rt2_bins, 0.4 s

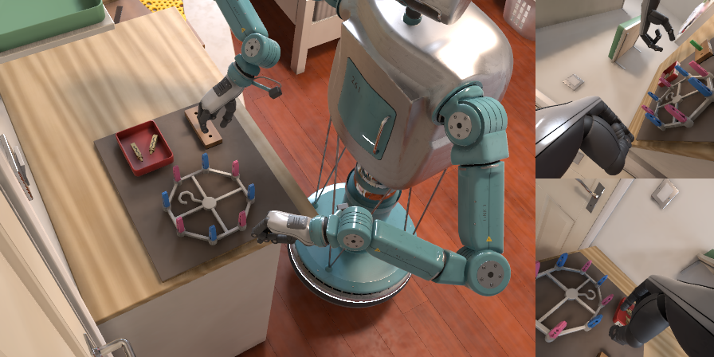R 476 -140 168, 10 -2 -99, 99 -1 10, 18, tips 15 24 124, 15 70 126, 6 44 74. L 512 168 130, 44 -21 -87, -63 61 -47, 0, tips 21 -44 80, 17 -48 124, 6 -44 74. Base. Camera 844 666 1245, -31 -47 -82, -87 48 6

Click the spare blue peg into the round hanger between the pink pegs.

0 135 97 124 128 128 128 206 128 128 128 128 128 128 128 128 129 128 128 128 128 128 128 255 128 128 128 128 128 128 128 128 128 128 128 128
